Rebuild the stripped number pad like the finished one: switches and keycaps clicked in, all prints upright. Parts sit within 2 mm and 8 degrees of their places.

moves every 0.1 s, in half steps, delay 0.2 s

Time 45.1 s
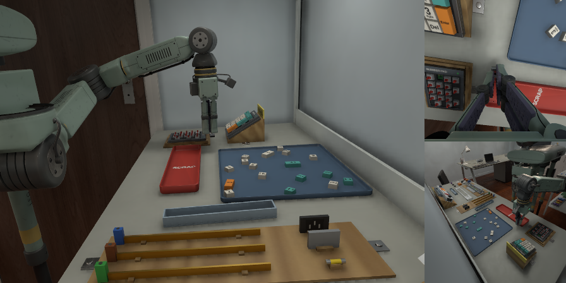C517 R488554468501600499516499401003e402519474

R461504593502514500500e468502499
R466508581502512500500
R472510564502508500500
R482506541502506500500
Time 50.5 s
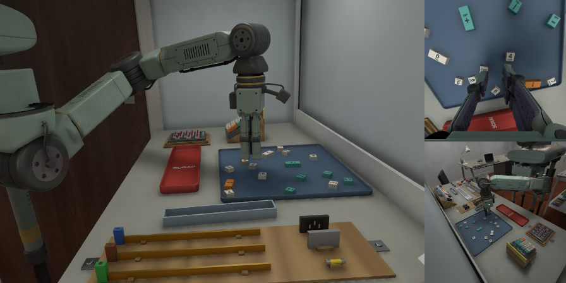C517 R516558415500600500473500404025e438511462

R510512481
hold
hold
R500500502500500500500
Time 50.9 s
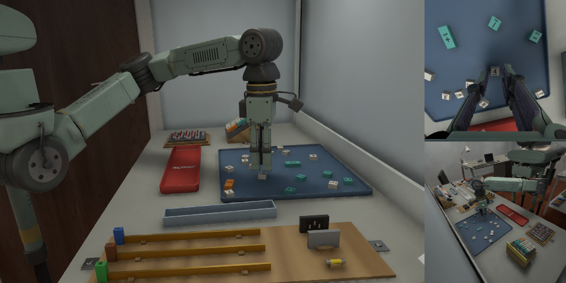C517 R520561408500600500470500404025e445512459

hold
R500502500
R500508502500502500500
R500516504
R498520502500502500500
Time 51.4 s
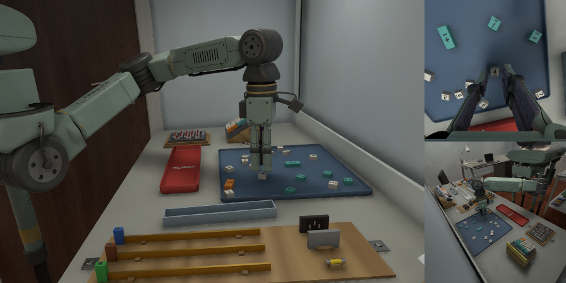C517 R520561408500600500470500405025e446512459

R498522500
R500516500
hold
hold
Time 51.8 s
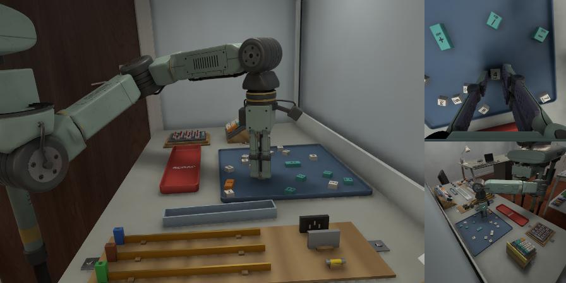C517 R519566408500600500469500405025e445514460

R500500500500500500475
hold
hold
hold
